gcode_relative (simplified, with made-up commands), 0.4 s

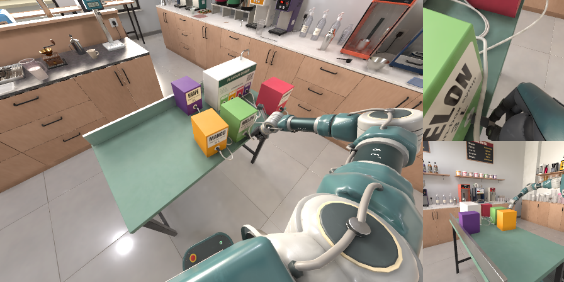R 503 -447 52, 29 53 -79, 24 -84 -48, 0, tips 13 42 122, 16 58 126, 6 45 63, -10 42 56, -22 42 51. Base. Camera 114 -38 691, 56 -24 -79, -40 -92 -1

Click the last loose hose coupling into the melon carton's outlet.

G91 G1 X12.1 Y1.0 Z0.0 A0.2 B0.0 C0.4 S0.3
M100 (base) 0.0 -0.1 0.0
